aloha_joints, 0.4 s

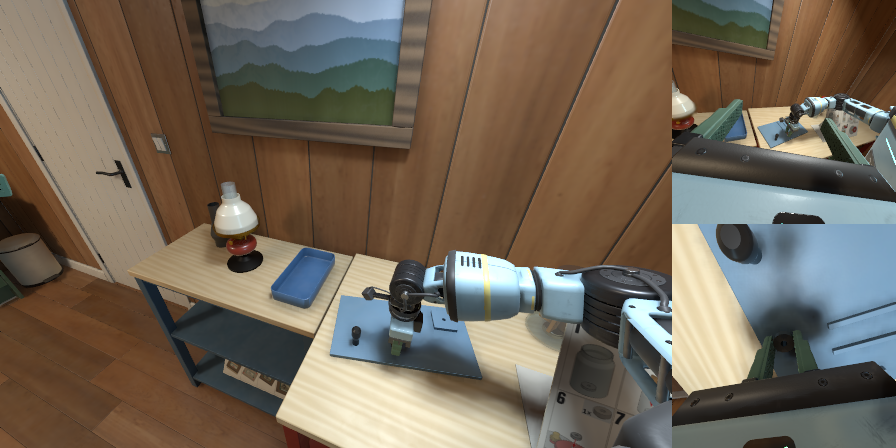R joints 85 49 -95 97 -103 74 -8, 458 -274 875, 0 0 -100, 86 -52 0, 26. L joints 59 59 0 130 -72 60 2, 368 202 1363, 45 -88 -14, -89 -46 2, 110. Torso joints 501. Base. Camera 124 -24 1450, 83 -23 -51, -27 -96 0
[1.024, 1.021, -0.006, 2.277, -1.261, 1.048, 0.036, 1.00, 1.491, 0.854, -1.661, 1.700, -1.801, 1.295, -0.140, 0.24, 0.501, 0.000, 0.000, 0.000]

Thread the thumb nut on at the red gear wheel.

[1.024, 1.021, -0.005, 2.276, -1.261, 1.048, 0.035, 1.00, 1.592, 1.050, -1.655, 1.798, -1.718, 1.354, -0.356, 0.00, 0.501, 0.000, 0.000, 0.000]
